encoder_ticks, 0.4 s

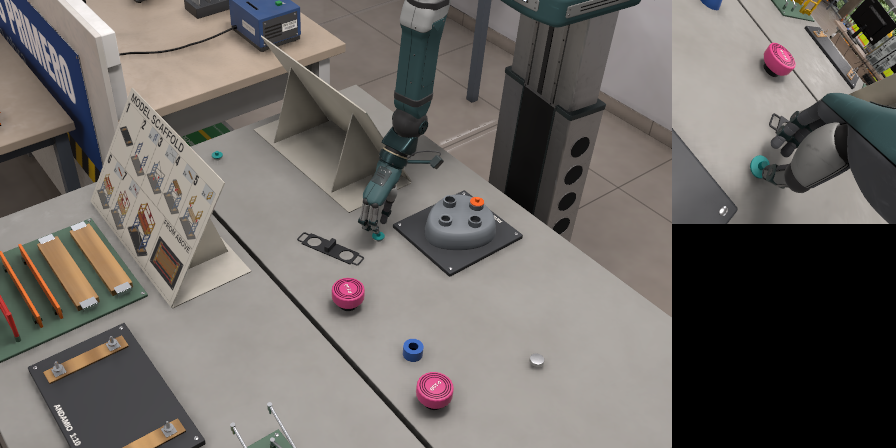R joints -20 83 92 -32 0, 544 191 49, 0 0 -100, 94 34 0, 21, tips 15 29 125, 24 65 125, 6 65 125. Torso joints 923. Base. Camera 1303 1375 1269, -36 -66 -66, -88 48 0
1822,2998,3093,1682,2045,21,15,29,125,24,65,125,6,65,125,923,0,0,2048

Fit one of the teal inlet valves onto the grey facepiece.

1822,3043,3051,1675,2052,21,15,29,125,24,65,125,6,65,125,923,0,0,2048
